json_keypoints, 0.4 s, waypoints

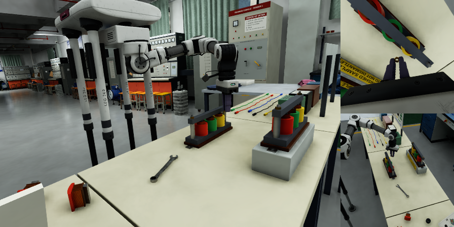R 678 113 115, 0 1 -100, -81 59 0, 11. Base. Camera 1083 -609 312, -70 67 -25, 71 70 -7
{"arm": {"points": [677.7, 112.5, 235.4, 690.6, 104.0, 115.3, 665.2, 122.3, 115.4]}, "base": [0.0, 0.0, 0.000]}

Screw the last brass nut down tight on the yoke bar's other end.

{"arm": {"points": [654.6, 145.0, 263.0, 664.5, 142.4, 143.0, 645.2, 149.1, 143.0]}, "base": [-0.1, 0.0, 0.000]}
